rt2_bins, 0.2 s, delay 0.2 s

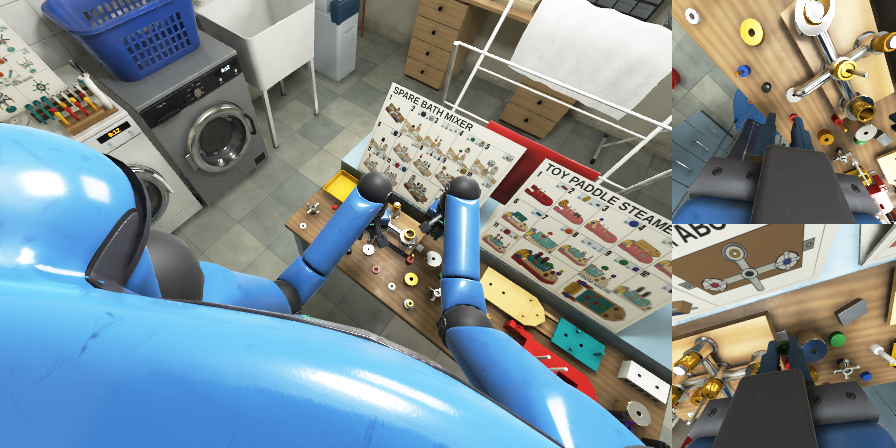R 562 -106 95, 0 -1 -100, -37 -93 1, 17. L 449 84 149, 1 0 -100, 45 -89 0, 24. Base. Camera 89 25 868, 44 18 -88, 39 -92 0

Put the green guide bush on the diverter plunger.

0 126 162 146 128 128 128 223 96 138 123 128 128 128 189 128 128 128
